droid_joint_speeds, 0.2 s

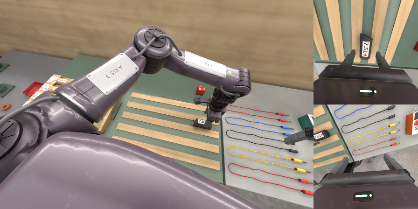R joints -15 127 12 117 -66 28 133, 408 -368 257, 0 0 -100, -1 -100 0, 110. L joints 93 -7 -113 69 -69 11 89, 481 -81 85, 0 0 -100, 98 21 0, 63. Torso joints 778. Base. Head 26 57. Camera 119 28 651, 49 24 -84, 43 -90 0

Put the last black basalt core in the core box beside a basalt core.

[0.00, 0.00, 0.00, -0.01, 0.00, 0.00, -0.01, 0.00, -0.12, -0.04, -0.07, -0.09, 0.08, -0.06, -0.04, 0.43, 0.000, 0.000, 0.000, 0.00, 0.00, 0.00]
